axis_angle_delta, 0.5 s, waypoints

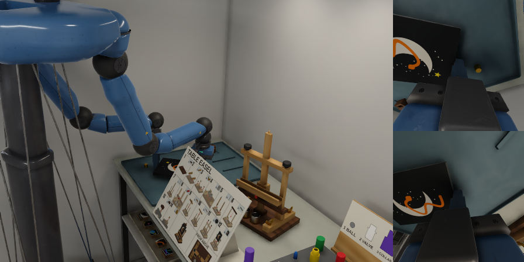R 531 -316 37, 2 1 -100, 31 -95 -1, 0. L 463 -109 32, 1 0 -100, -30 95 -1, 0. Base. Camera -897 -1140 943, 79 47 -40, 53 -85 3

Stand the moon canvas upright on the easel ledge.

right position: -6.9 -1.7 -0.7; rotation: 0.02 0.09 -1.00 18.0; gripper: 0.0
left position: 0.0 -1.3 -0.4; rotation: -0.03 0.04 -1.00 18.5
base: 0.0 0.0 0.0
